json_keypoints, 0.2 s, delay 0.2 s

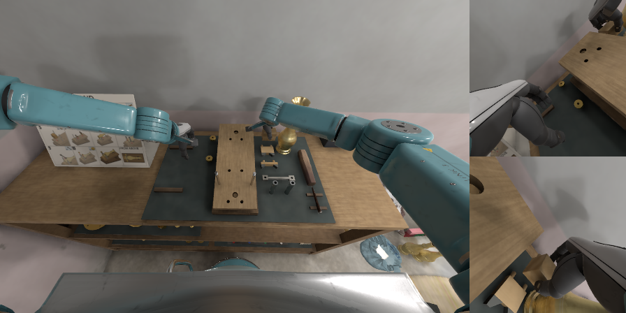R 640 -154 92, 1 -26 -97, 100 -1 1, 20, tips 15 22 124, 15 71 125, 6 44 64. L 499 167 153, 0 0 -100, -100 1 0, 60, tips 15 -9 124, 24 -84 125, 6 -84 125. Base. Head 0 52. Camera 129 0 580, 61 0 -79, 0 -100 0
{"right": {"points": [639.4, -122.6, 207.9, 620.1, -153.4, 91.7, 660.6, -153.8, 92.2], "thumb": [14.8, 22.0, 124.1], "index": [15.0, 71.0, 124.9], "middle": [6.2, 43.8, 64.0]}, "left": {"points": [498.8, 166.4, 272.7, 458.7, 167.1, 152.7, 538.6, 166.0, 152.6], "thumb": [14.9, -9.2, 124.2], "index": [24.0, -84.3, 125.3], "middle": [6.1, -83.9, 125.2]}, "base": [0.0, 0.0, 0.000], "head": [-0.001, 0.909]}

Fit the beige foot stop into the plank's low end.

{"right": {"points": [577.4, -129.2, 288.5, 564.6, -160.1, 172.5, 590.5, -160.4, 172.7], "thumb": [16.1, 41.3, 119.3], "index": [17.5, 52.2, 120.0], "middle": [6.2, 44.3, 62.9]}, "left": {"points": [498.5, 166.2, 273.0, 458.6, 167.0, 153.0, 538.1, 165.9, 152.9], "thumb": [14.8, -9.3, 124.2], "index": [24.1, -84.5, 125.3], "middle": [6.2, -83.7, 125.2]}, "base": [-0.1, 0.0, 0.000]}
